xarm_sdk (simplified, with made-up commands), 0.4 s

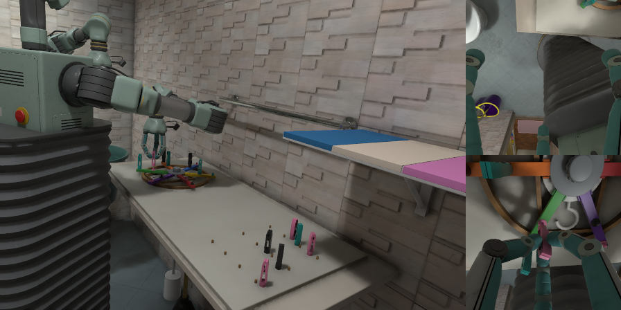R 386 -165 939, -5 -1 -100, -92 -40 5, 9, tips 0 -10 145, 12 6 147, -12 6 147. L 326 54 1166, 0 0 -100, 0 -100 0, 142, tips 0 82 147, 71 -41 147, -71 -41 147. Base. Camera -642 -867 1279, 91 33 -25, 36 -93 10
right.set_servo_cartesian([386.2, -165.4, 938.7, 177.1, 0.3, -66.6])
right.set_gripper_position(51)
right.move_thumb(0.0, -10.1, 145.0)
right.move_index(12.0, 6.3, 146.6)
right.move_middle(-11.6, 6.2, 146.8)
left.set_servo_cartesian([326.1, 54.0, 1165.8, -179.9, 0.1, 0.0])
left.set_gripper_position(850)
left.move_thumb(0.0, 82.0, 146.6)
left.move_index(71.1, -41.0, 146.5)
left.move_middle(-71.1, -41.1, 146.5)
base.move(0.0, 0.0, 0.0)

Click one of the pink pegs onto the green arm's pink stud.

right.set_servo_cartesian([386.1, -165.1, 928.1, 175.7, 0.5, -67.5])
right.set_gripper_position(46)
right.move_thumb(0.0, 4.7, 136.3)
right.move_index(-15.0, -3.8, 128.6)
right.move_middle(15.2, -5.1, 127.8)
left.set_servo_cartesian([326.1, 53.9, 1165.8, -180.0, 0.1, 0.0])
base.move(-0.1, 0.0, 0.0)
